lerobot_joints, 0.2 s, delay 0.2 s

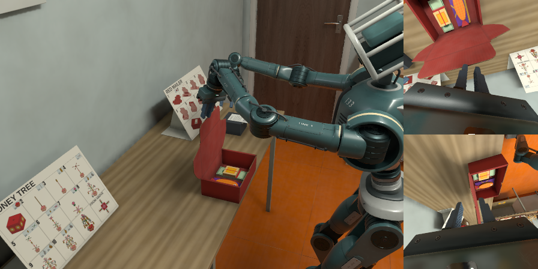R joints 80 24 -52 37 91 -96 -77, 635 -207 1053, 1 57 -82, -100 2 0, 37. L joints 93 5 -71 52 68 -95 14, 635 40 1118, 30 0 -95, 48 86 15, 16. Torso joints 431. Base. Camera 137 1234 1763, 35 -80 -49, -92 -38 -3
{"right_j1.pos": 80.5, "right_j2.pos": 24.0, "right_j3.pos": -51.6, "right_j4.pos": 37.1, "right_j5.pos": 91.0, "right_j6.pos": -96.3, "right_j7.pos": -76.5, "right_grip.pos": 34, "left_j1.pos": 93.3, "left_j2.pos": 4.6, "left_j3.pos": -70.8, "left_j4.pos": 52.1, "left_j5.pos": 67.7, "left_j6.pos": -94.9, "left_j7.pos": 13.6, "left_grip.pos": 14, "t1.pos": 431.0, "forward.pos": 0.0, "left.pos": 0.0, "turn_left.pos": 0.0}

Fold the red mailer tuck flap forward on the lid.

{"right_j1.pos": 80.9, "right_j2.pos": 23.3, "right_j3.pos": -51.8, "right_j4.pos": 35.5, "right_j5.pos": 90.8, "right_j6.pos": -96.4, "right_j7.pos": -77.3, "right_grip.pos": 32, "left_j1.pos": 89.8, "left_j2.pos": 10.4, "left_j3.pos": -73.1, "left_j4.pos": 66.4, "left_j5.pos": 68.7, "left_j6.pos": -94.9, "left_j7.pos": 21.9, "left_grip.pos": 14, "t1.pos": 430.2, "forward.pos": 0.0, "left.pos": 0.0, "turn_left.pos": 0.0}
